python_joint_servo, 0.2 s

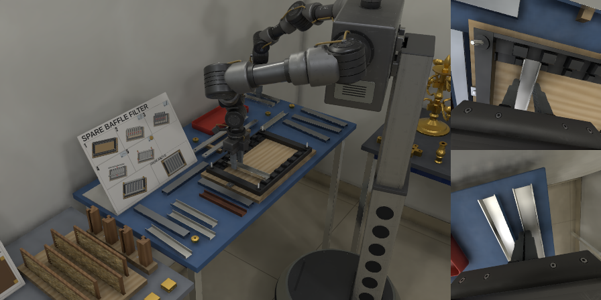R joints 72 37 -126 44 -44 20 -52, 558 -513 867, 0 0 -100, -29 -96 0, 1. L joints 77 10 -124 90 -54 -11 -27, 444 116 887, -3 1 -100, -29 -96 0, 29. Torso joints 927. Base. Camera -80 1573 1949, 31 -78 -54, -93 -36 -1
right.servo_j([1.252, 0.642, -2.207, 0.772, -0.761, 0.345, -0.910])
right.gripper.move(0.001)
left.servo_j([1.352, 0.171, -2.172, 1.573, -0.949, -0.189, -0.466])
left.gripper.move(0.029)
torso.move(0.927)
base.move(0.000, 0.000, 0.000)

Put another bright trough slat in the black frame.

right.servo_j([1.252, 0.641, -2.207, 0.770, -0.760, 0.346, -0.911])
right.gripper.move(0.000)
left.servo_j([1.352, 0.170, -2.172, 1.571, -0.949, -0.187, -0.467])
left.gripper.move(0.044)
